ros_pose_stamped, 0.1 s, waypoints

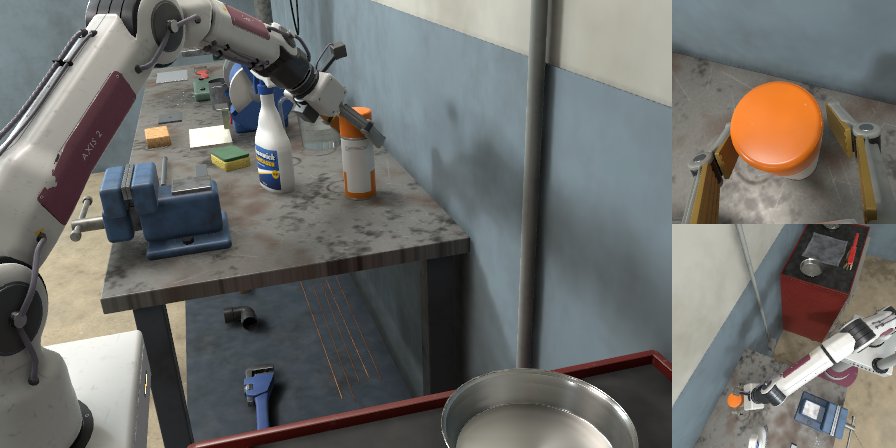R 573 622 126, 61 33 -72, 48 -88 0, 86. Camera 283 -650 521, 16 90 -41, 98 -21 -8
pose: {position: {x: 0.5733, y: 0.6223, z: 0.1261}, orientation: {x: -0.898, y: -0.229, z: -0.364, w: 0.092}}
gripper: {position: 0.0861}

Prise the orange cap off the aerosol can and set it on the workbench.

pose: {position: {x: 0.5733, y: 0.6222, z: 0.1482}, orientation: {x: -0.898, y: -0.230, z: -0.365, w: 0.085}}
gripper: {position: 0.0860}
